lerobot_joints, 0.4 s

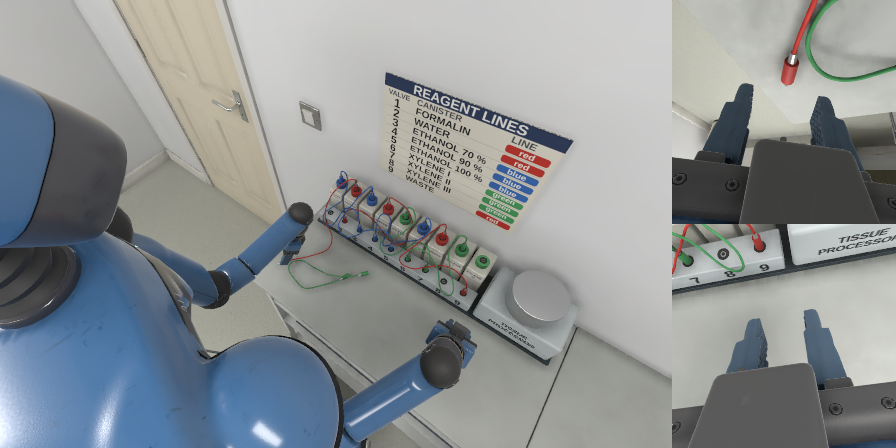R joints 26 -12 128 17 -77 -24, 467 -329 205, 67 0 -74, 0 -100 0, 34. L joints -4 7 88 -16 -113 -37, 409 253 57, -31 28 -91, -60 -80 -4, 51. Torso joints 786. Base. Camera 106 -301 1065, 41 39 -82, 62 -78 -6
{"right_j1.pos": 25.6, "right_j2.pos": -12.0, "right_j3.pos": 127.5, "right_j4.pos": 17.2, "right_j5.pos": -76.9, "right_j6.pos": -23.8, "right_grip.pos": 36, "left_j1.pos": -3.5, "left_j2.pos": 6.7, "left_j3.pos": 87.6, "left_j4.pos": -16.3, "left_j5.pos": -113.0, "left_j6.pos": -36.6, "left_grip.pos": 55, "t1.pos": 786.2, "forward.pos": 0.0, "left.pos": 0.0, "turn_left.pos": 0.0}

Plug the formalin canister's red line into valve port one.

{"right_j1.pos": 25.5, "right_j2.pos": -12.0, "right_j3.pos": 127.5, "right_j4.pos": 17.1, "right_j5.pos": -76.9, "right_j6.pos": -23.7, "right_grip.pos": 36, "left_j1.pos": -3.3, "left_j2.pos": 8.8, "left_j3.pos": 81.3, "left_j4.pos": -15.8, "left_j5.pos": -111.8, "left_j6.pos": -35.3, "left_grip.pos": 28, "t1.pos": 786.2, "forward.pos": 0.1, "left.pos": 0.0, "turn_left.pos": 0.0}
